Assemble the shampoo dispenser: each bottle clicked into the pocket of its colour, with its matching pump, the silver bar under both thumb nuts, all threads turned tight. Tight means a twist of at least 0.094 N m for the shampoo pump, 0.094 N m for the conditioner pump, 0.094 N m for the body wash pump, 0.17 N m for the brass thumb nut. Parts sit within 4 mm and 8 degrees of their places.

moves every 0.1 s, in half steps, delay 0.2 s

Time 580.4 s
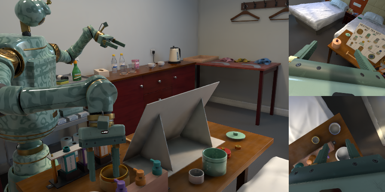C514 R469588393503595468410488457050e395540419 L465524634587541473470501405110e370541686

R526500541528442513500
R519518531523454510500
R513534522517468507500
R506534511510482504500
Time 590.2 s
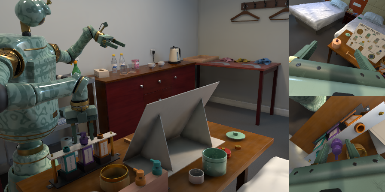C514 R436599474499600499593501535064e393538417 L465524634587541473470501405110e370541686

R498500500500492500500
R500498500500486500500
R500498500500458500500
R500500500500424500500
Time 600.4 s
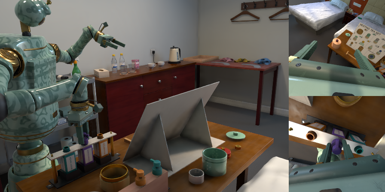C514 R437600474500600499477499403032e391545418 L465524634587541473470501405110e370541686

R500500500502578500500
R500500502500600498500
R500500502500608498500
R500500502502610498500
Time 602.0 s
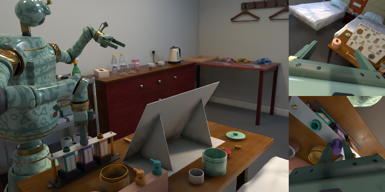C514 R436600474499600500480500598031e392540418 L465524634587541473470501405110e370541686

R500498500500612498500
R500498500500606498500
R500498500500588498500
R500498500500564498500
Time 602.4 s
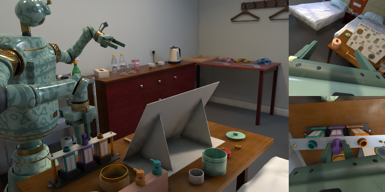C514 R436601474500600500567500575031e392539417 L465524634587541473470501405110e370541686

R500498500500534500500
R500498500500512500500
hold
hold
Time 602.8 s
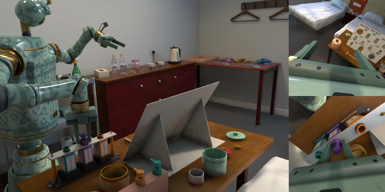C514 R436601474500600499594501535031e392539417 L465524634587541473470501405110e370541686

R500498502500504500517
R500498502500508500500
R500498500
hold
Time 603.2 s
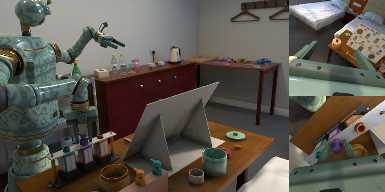C514 R436600475500600500595501533048e392539417 L465524634587541473470501405110e370541686

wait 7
R498500500
hold
hold
R500500500
R500498500
R500486502
R500468502
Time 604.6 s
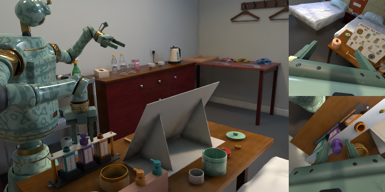C514 R436601474500600499595501531048e392539417 L465524634587541473470501405110e370541686

R500440500
R503420496500492498503
R515434482500464500500
R530458466500434502500
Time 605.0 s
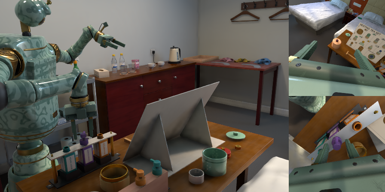C514 R436596475500600500595501531048e393536417 L465524634587541473470501405110e370541686

R540482456500416502500
R544498454500412500500
R542504456498410500500
R542502456498408500500
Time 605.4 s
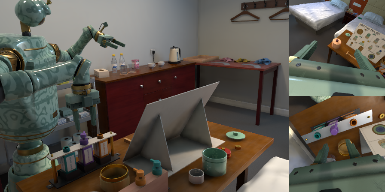C514 R442583468500600500574500567051e392533416 L465524634587541473470501405110e370541686

R542502454498408500500
R542502452500408500500
R542502454500408500500
R542502456498408500500
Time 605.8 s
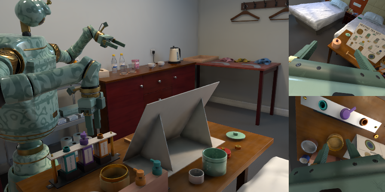C514 R452584459500600500515500599051e393535417 L465524634587541473470501405110e370541686

R544502454498408498500
R544502454498408500500
R542502454498408500500
R542502456498410500500
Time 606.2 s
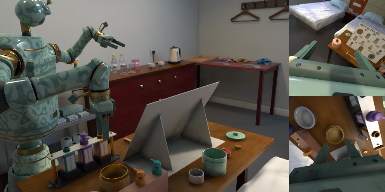C514 R460585450499600501456499590051e396538419 L465524634587541473470501405110e370541686

R542502454498408498500
R544502454498408498500
R544502454498410500500e534526530
R544502454498408500500e539522533
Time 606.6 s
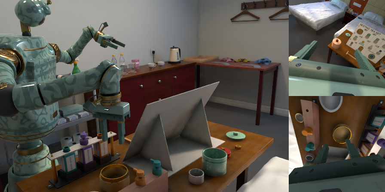C514 R471585439500600501406499534051e401542422 L465524634587541473470501405110e370541686

R542504456498408500500
R544502454498408498500
R544502454498410498500
R541504458498414498500
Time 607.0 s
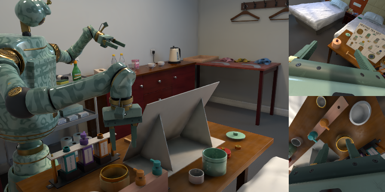C514 R480586429499600501406499467051e410546429 L465524634587541473470501405110e370541686

R532520467498428500500
R524534476498450500500
R514534486496474497500
R507524495496490497500
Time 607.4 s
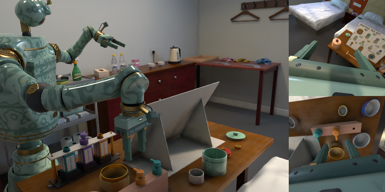C514 R488589421499600501442500418051e420544438 L465524634587541473470501405110e370541686

R502512498498498498500
hold
hold
hold
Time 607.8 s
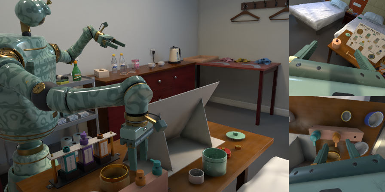C514 R490594419499600500452500412051e422545440 L465524634587541473470501405110e370541686

hold
R498506500
R498518500
R500534500
R502546500
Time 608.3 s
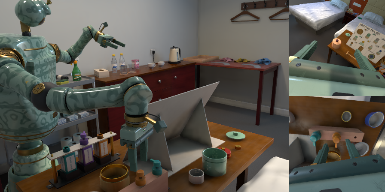C514 R490595419500600500452500412051e421545440 L465524634587541473470501405110e370541686

R502548500
R502542500500500500500
R500530498
R500516498500500500500
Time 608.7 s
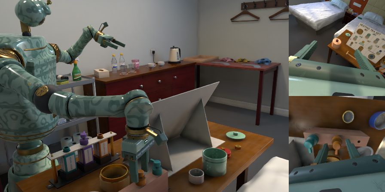C514 R491605419500600500452500412051e422547442 L465524634587541473470501405110e370541686

R500506500
hold
hold
R498498500500500500477
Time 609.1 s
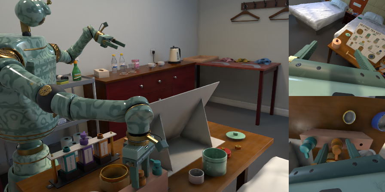C514 R491608419499600500452500412051e424547444 L465524634587541473470501405110e370541686

hold
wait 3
R500500500500500500495
hold
hold
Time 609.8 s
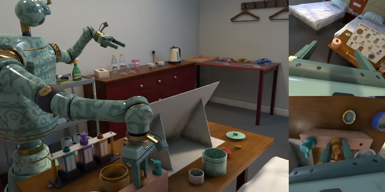C514 R491608419499600500452500412032e424548444 L465524634587541473470501405110e370541686

R500488500
R498472500
R498448500
R500428500
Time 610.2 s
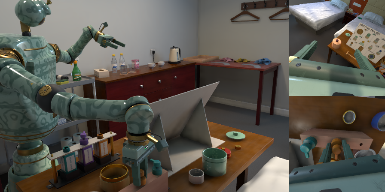C514 R491608419499600500452500412031e424547444 L465524634587541473470501405110e370541686

R500412500
R500404500
R498400500
R498400502
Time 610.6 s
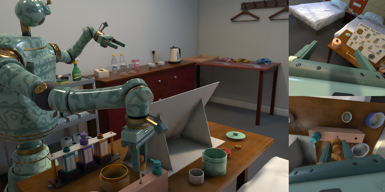C514 R491593419500600500452500412031e423544441 L465524634587541473470501405110e370541686

R498400502
R500402502
R500406500
R500410502
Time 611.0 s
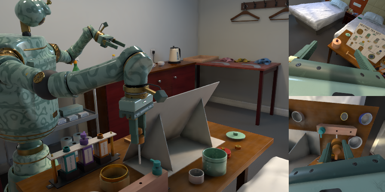C514 R491572419500600500452500412031e425534441 L465524634587541473470501405110e370541686

R498424500
R498440500
R498458500
R500474502
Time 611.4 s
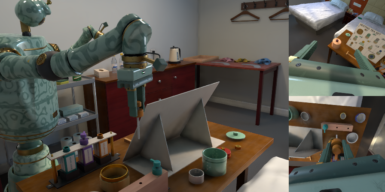C514 R491553419499600500452500412031e428520445 L465524634587541473470501405110e370541686

R500488500
R500496500
hold
hold
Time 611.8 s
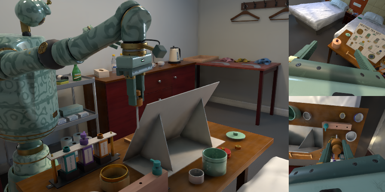C514 R491546419499600500452500412031e429513448 L465524634587541473470501405110e370541686

R492502509500496500500
R486504522500490498500e479554456
R478510535500484498500e459548439
R468516549502478500500e448532435
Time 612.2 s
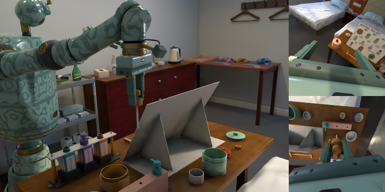C514 R491546420499600500453500412031e428516447 L465524634587541473470501405110e370541686

R459522564502472502500e443522440
R453528579502468502500e444514446
R447530587502464502500e445502453
R443532588504462503500e454496462
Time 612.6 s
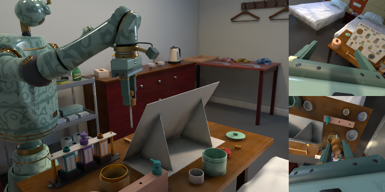C514 R485550430500600499468499405031e418524433 L465524634587541473470501405110e370541686

R445530588504462503500e466500474
R447528587504462501500e478510484
R447530589502462500500e485514490
R447528587502464500500
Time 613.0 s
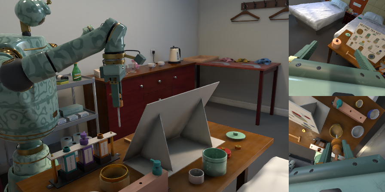C514 R473556448500600499494499400031e409525425 L465524634587541473470501405110e370541686

R447528587502464502500
R447528587502464502500
R450530585500464500500
R450530585502464500500
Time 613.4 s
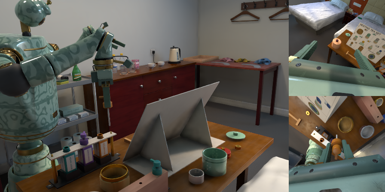C514 R462562466500600499522499402031e407528424 L465524634587541473470501405110e370541686

R458534570502470500500
R472544546502478500500
R484544526502488500500
R492532511
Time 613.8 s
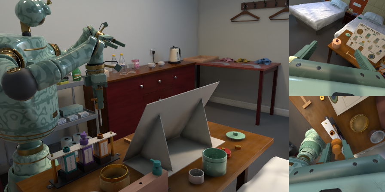C514 R452569483501600499545499411031e410532426 L465524634587541473470501405110e370541686

R495518503
R498506502
hold
R500500500
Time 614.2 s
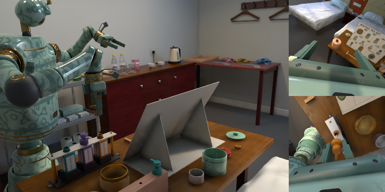C514 R450577487500600500550500413031e410537427 L465524634587541473470501405110e370541686

hold
R500506500500500502500
R500516502498498502500
R500534502
R498556502
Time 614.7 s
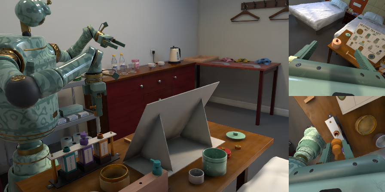C514 R450577487500600500550500413031e410537427 L465524634587541473470501405110e370541686

R498568500
R498568500500500500500
R498554500
R498538500
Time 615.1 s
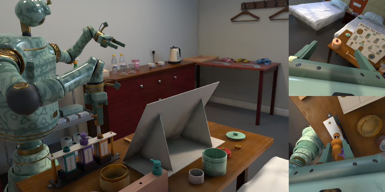C514 R450588487499600499551500414031e409544428 L465524634587541473470501405110e370541686

R500524500
R500516500
R500510500
R500504500
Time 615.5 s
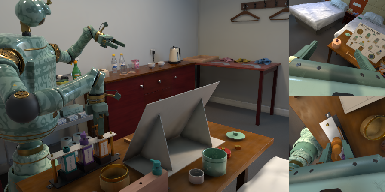C514 R449597487499600499551500414031e407549429 L465524634587541473470501405110e370541686

hold
hold
R498504500500530500500
R500504500500562500500
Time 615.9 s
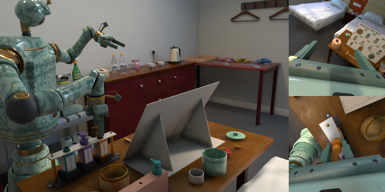C514 R450599487499600500550500414031e407550429 L465524634587541473470501405110e370541686

R500504500500586500500
R500504498500602498500e498494498
R500504498498610498500
R500504498498612500500
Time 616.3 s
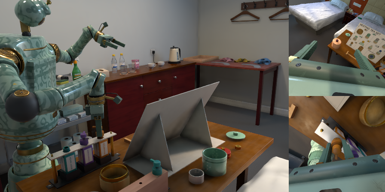C514 R450599487499600500504500400031e408548429 L465524634587541473470501405110e370541686

R500504498500612500500
R498504498500612500500
R498504498500612500500
R498504498500614500500
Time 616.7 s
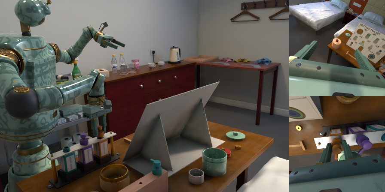C514 R450599487499600500429499429031e408546428 L465524634587541473470501405110e370541686

R498504498500614500500
R498504498500614500500
R498504498498612500500
R498502498498612500500
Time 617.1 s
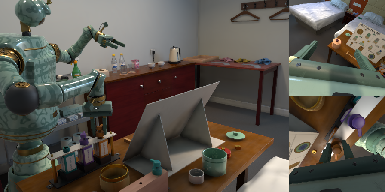C514 R450599487499600500400499505031e409542428 L465524634587541473470501405110e370541686

R498502498500610498500
R498502498500612498500
R498502498498612500500
R496502497498612500500
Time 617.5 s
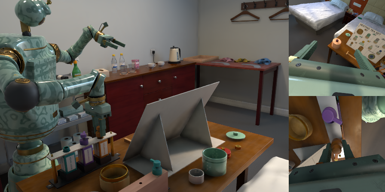C514 R450599487499600500436499577031e409540427 L465524634587541473470501405110e370541686

R496502499500614500500
R496502499500614500500
R496502499500612500500
R498502500500610500500
